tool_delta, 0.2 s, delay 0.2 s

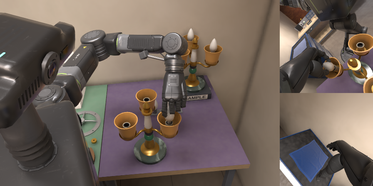R 308 301 -105, 0 100 0, 93 0 37, 96, tips 15 -12 123, 21 106 124, 4 106 125, -13 107 122, -28 104 102. L 56 544 572, 0 100 0, 14 0 99, 8, tips 3 -29 125, 26 -61 126, 6 -44 72, -10 -42 64, -22 -40 58. Base. Camera 811, -5 62 78, 100 8 0

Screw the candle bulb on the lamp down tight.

R500500500500500500500 L500500500500500500498t493498500i507500500m500500500l500500500 B500500500
